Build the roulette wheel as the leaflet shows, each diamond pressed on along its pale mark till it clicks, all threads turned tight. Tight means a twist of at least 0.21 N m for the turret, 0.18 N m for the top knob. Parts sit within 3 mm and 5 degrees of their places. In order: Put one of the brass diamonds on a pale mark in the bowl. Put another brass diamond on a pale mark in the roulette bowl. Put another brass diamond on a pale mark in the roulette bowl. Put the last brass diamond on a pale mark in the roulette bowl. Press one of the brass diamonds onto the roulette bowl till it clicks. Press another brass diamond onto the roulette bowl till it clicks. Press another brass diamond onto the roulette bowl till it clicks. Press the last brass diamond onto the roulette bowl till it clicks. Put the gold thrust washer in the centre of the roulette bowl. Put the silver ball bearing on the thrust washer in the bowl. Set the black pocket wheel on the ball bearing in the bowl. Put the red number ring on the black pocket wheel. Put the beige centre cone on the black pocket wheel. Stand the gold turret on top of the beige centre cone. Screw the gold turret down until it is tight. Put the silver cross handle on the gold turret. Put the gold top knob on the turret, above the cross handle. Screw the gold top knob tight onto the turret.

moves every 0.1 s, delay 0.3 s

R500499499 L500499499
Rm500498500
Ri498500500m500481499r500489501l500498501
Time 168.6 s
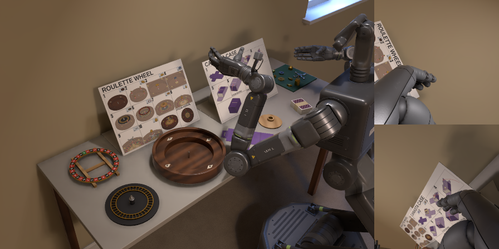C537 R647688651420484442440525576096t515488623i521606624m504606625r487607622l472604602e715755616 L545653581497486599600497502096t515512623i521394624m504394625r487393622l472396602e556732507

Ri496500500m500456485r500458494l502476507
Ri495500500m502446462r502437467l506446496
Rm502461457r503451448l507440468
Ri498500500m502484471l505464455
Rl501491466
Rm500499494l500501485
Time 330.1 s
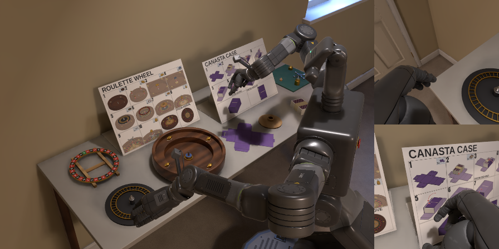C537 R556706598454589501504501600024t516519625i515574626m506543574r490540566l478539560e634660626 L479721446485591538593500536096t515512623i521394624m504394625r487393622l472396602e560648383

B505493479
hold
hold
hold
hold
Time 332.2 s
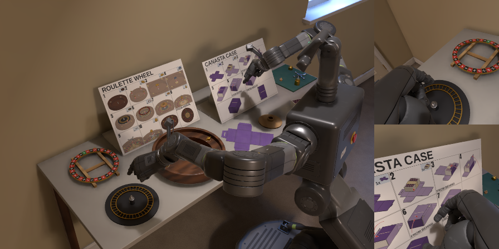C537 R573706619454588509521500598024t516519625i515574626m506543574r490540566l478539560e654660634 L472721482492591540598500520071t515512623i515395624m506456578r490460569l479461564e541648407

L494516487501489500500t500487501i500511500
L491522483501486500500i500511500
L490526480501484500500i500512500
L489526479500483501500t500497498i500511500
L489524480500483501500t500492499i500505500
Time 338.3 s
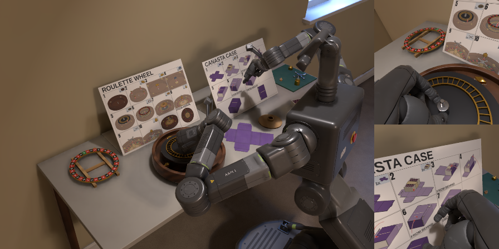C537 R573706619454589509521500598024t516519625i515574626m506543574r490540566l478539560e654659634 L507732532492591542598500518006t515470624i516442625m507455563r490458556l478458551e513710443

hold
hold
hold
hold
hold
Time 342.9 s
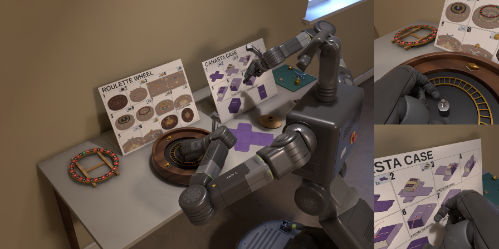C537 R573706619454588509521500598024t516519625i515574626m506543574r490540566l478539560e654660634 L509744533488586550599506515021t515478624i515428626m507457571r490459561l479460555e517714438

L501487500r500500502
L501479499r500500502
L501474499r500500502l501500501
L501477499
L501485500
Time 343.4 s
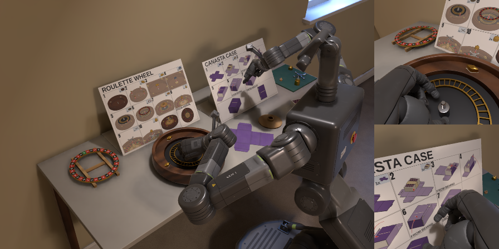C537 R573706619454588509521500598024t516519625i515574626m506543574r490540566l478539560e654660634 L509741533487586550599506515020t515477624i515429625m507456574r490459564l478460558e516713438

hold
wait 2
Lt500501501i500498501m500500501
Lt500508502i501490502m499499512
Lt500520502i503479502m498491532
Lt500528499i505473499m498459546
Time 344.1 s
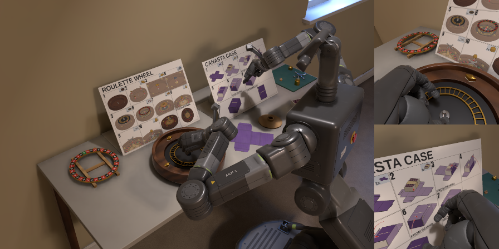C537 R573706619454588509521500598024t516519625i515574626m506543574r490540566l478539560e654660634 L509734533488586550599506515020t515478624i515428625m507456574r490459566l479460559e514710440

Lt500525497i506478497m500445535
Lt500515497i505488497m502455516
Lm502474502
hold
hold
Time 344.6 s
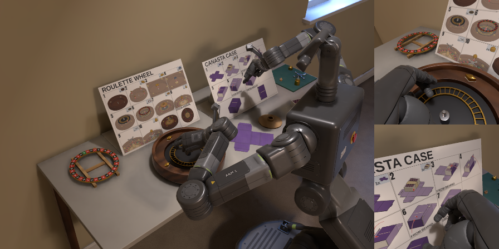C537 R573706619454588509521500598024t516519625i515574626m506543574r490540566l478539560e654660634 L509734533488586550599506515090t515508624i521397625m505411625r490459566l479460559e514710440

L495492498498503500500t500495501i501505500m500507499
L488486495496506500500t500489501i501511500m500511499
L473486490494509500500t500488501i500510500m500512500
L460492485492511500500t500488500i500506498m500512500
L449497482490512501500t500488500i500507499m500513500
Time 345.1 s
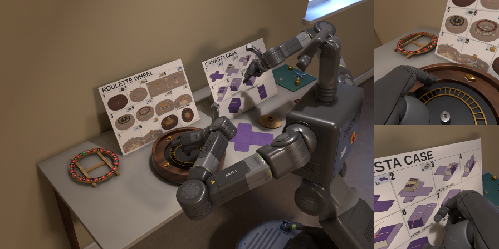C537 R573706619454588509521500598024t516519625i515574626m506543574r490540566l478539560e654660634 L508733533489586549599506512094t515508624i523401626m506399625r490459566l479460559e514710440

L446500481490513502500t500488500i500512500m500512500
L445501482490514502500t500488500i500513500m500512500
L445502481490514502500t500489500i500512500m500511500
L445502481489514501500t500491500i500505500m500505500
L445502481489514502500t500498500i500505500m500503500
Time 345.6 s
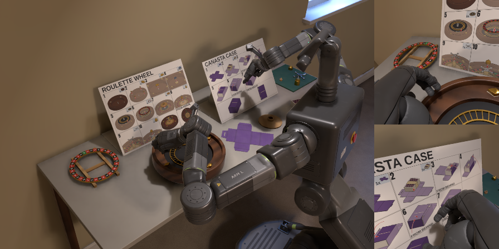C537 R573706619454588509521500598024t516519625i515574626m506543574r490540566l478539560e654660634 L487731525496593537599507492055t515489625i524417625m506419625r490459566l479460559e517700427

L446502482489514502500t500501500i501500500m500500501
L447502482489514502500t500497499i500503500m500503500r500500499
L447504481490513502500t500498500m500501500r500501500
L448506482491512502500t500495499m500503499
L456511485491512503500t500500501m500499500
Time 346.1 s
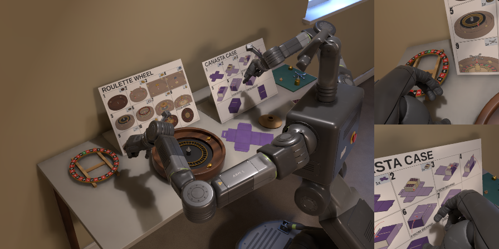C537 R573706619454588509521500598024t516519625i515574626m506543574r490540566l478539560e654660634 L460733515502598520595505468039t515481625i524426625m506427626r490459566l479460559e517696426

L466515489491512503500t500501500m500499500
L478517493492510503500
L486516495494507503500
L494510497497504502500
L499504498
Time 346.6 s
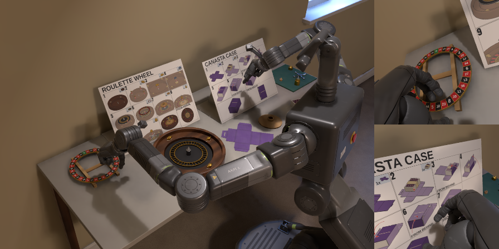C537 R573706619454589509521500598024t516519625i515574626m506543574r490540566l478539560e654659634 L438738508502600505586501449035t515478624i524429625m506428625r490460566l479460559e512697435

hold
hold
hold
hold
L501498501
L502498501
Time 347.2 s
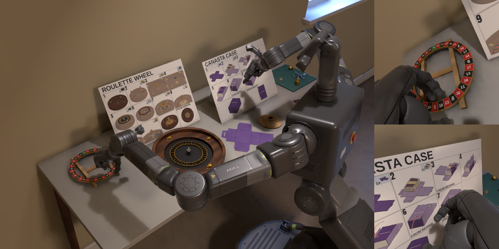C537 R573706619454588509521500598024t516519625i515574626m506543574r490540566l478539560e654659634 L436742506500600501583500444035t515479624i524429625m506428625r490460566l479460559e512698438

hold
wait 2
L495505502
L490511505
L488516507499500500500
L490515506
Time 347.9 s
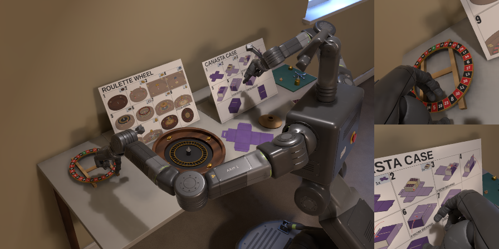C537 R573706619454588509521500598024t516519625i515574626m506543574r490540566l478539560e654659634 L436742507500600501583500444035t515479624i524429625m506428625r490460566l479460559e512698438

L494513504
L498511501
hold
L501502499
hold
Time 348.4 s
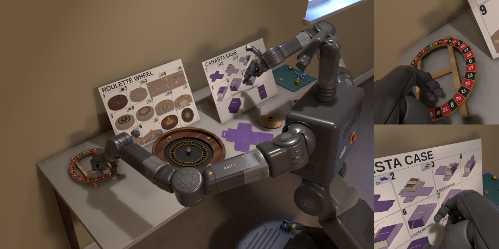C537 R573706619454589509521500598024t516519625i515574626m506543574r490540566l478539560e654659634 L431749509500600500583500444035t515479624i524429625m506428625r490460566l479460559e510700444

hold
L501498500
Lt500495500i500505500m500505500
L502498499
Li500505500m500505500
Lt500496500i500505500m500505500
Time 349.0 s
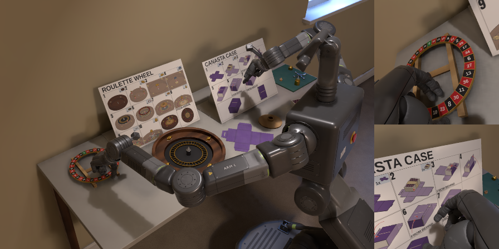C537 R573706619454588509521500598024t516519625i515574626m506543574r490540566l478539560e654659634 L431751509500600500583500444035t515479624i524429625m506428625r490460566l479460559e510701444

Li500505500m500505500
Lt500496500i500505500m500505500
Lt500502500i500505500m500505500
Li500505500m500505500
Li500505500m500500499
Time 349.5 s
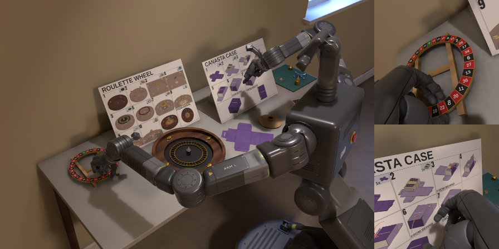C537 R573706619454588509521500598024t516519625i515574626m506543574r490540566l478539560e654659634 L431751509500600500583500444021t515473624i524437625m506436625r490460566l479460559e510701444

Li500506500m500498500
Li500504500
Lt501488497i499504498m500506498r500499499l500500499
Lt502477494i498507496m500511496r500500497l500500497
Lt503472491i497511495m499512495
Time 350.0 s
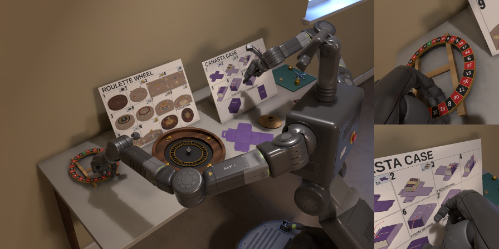C537 R573706619454588509521500598024t516519625i515574626m506543574r490540566l478539560e654659634 L431751509500600500583500444019t515475624i524444626m506439625r490460566l479460559e510701444

L502495500t503475492i497512495r500500497l501500498
L502490500t503474491i497514494m499512494r500500497l501499498
L501485500r500500497l501499498
L501483500i498515494r500500497l500500498
L501481500t503473490m499513494r500500497l500500498
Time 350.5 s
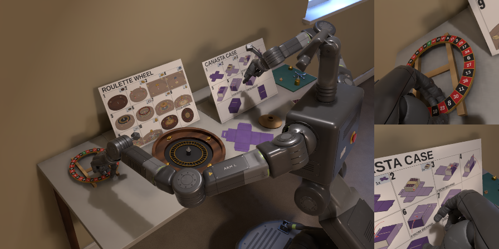C537 R573706619454589509521500598024t516519625i515574626m506543574r490540566l478539560e654659634 L431751509500600500583500444014t515472624i523444626m506442625r490460563l479460556e510701444

L501480500i497516493l500500498
L501482500r500499498l500499498
Lm499515493
hold
L501498500t504474491r499499499l500499499
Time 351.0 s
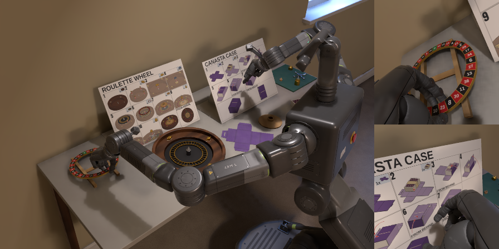C537 R573706619454589509521500598024t516519625i515574626m506543574r490540566l478539560e654659634 L431744509500600500583500444013t515471624i525444626m506441625r490460559l479460553e510698443

hold
L501496501
L503487501501499501500m500515492r500498499
L504475501501497501500
L505461500501495501500
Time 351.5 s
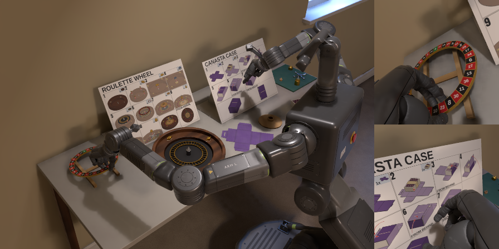C537 R573706619454589509521500598024t516519625i515574626m506543574r490540566l478539560e654659634 L431741509500600500583499444013t515471624i525444626m505441626r490459557l478458551e510698443

L507454500500494501500
L516454501500492501500
L527460501500491501500
L538472501501491501500
L545484500501492501500
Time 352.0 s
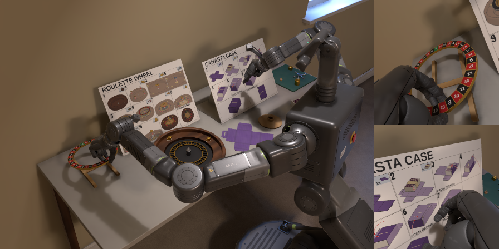C537 R573706619454588509521500598024t516519625i515574626m506543574r490540566l478539560e654659634 L432729509500600500586500449013t515471624i525444626m507441626r490457556l478458551e509693442

L550495500500494500500
L550501500500494500500
L551504501500494500500
L550506501501494500500
L550507503500494500500
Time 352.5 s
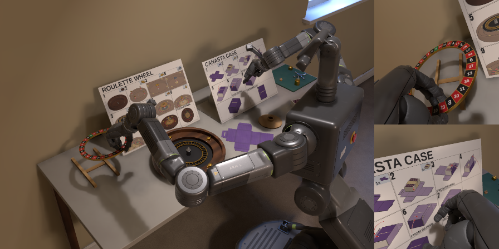C537 R573706619454588509521500598024t516519625i515574626m506543574r490540566l478539560e654659634 L450718509498600501592502461013t515471624i525444626m507441626r490457556l478458551e512690433

L550507504500494500500
L550506507500494500500
L549506509500494500500
L549506512500494500500t505474491i495517493
L549506515500494500500
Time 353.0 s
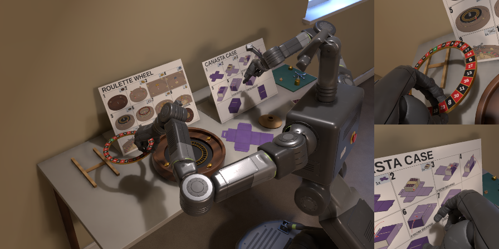C537 R573706619454588509521500598024t516519625i515574626m506543574r490540566l478539560e654659634 L474721510498600501596503471013t515471624i525444626m507441626r490457556l478458551e515690427

L547506518500494500500e488506529
L546506520500494500500e487505537
L545506522500494501500e486498542
L545505523500494501500t501474491i496518492e486489547
L544505523500494501500e487481551
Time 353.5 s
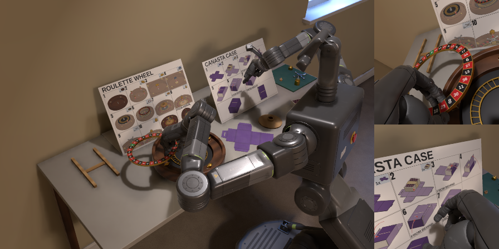C537 R573706619454589509521500598024t516519625i515574626m506543574r490540566l478539560e654660634 L497725517497600501598503481013t518471624i524443626m507442625r490457556l478458551e512693434

L544505523500493500500e490477556
L543505522500493500500e494474558
L540505521500494500500t499475491e499471556
L531507515500495501500e502476546
L520508509e503483530
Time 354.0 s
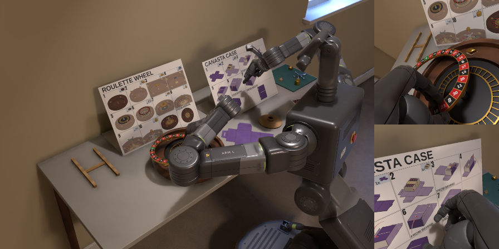C537 R573706619454589509521500598024t516519625i515574626m506543574r490540566l478539560e654660634 L518728528496600501600504492013t518471624i520442626m507443625r490457556l478458551e506688458

L509506503500498500500t498475491e502492514
Le501496504
hold
hold
Lt498475491
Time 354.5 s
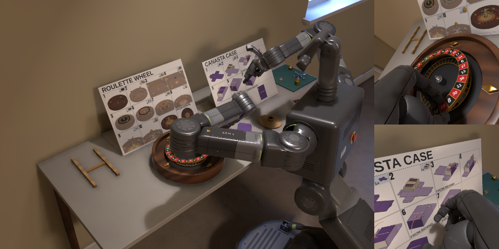C537 R573706619454588509521500598024t516519625i515574626m506543574r490540566l478539560e654659634 L531732535496600500600504499013t518471624i520443626m507443625r490457556l478458551e506678477

hold
hold
L500499499
Lt498476491m498514492
hold
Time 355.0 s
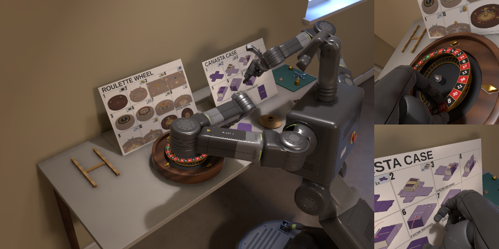C537 R573706619454588509521500598024t516519625i515574626m506543574r490540566l478539560e654659634 L531732535496600500600504499013t516471624i520443626m507443625r490457556l478458551e506678477

hold
L498505499e500496500
L496511499e500492499
L495514499e501492500
L497512500499500501500e500494502
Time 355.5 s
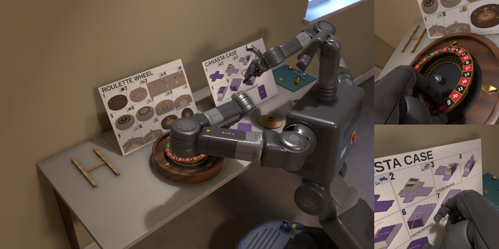C537 R573706619454588509521500598024t516519625i515574626m506543574r490540566l478539560e654659634 L531732535496600500600504499013t513471624i519443626m504442625r490457556l478458551e506678476

L499510499e500495503
L500508500e501495505
L500507499e501494504
L500507499e501495504
L501506499e500495503
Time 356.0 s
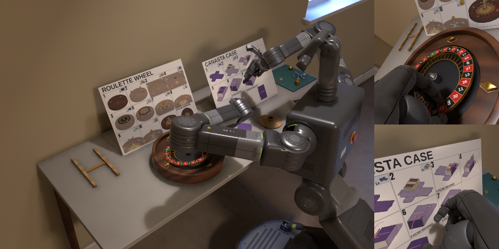C537 R573706619454588509521500598024t516519625i515574626m506543574r490540566l478539560e654659634 L529738535496600499600504499013t513471624i519444626m504442625r490457556l478458551e506676477

L501504499e501494504
L502502499e500495502
Le500498501
hold
hold
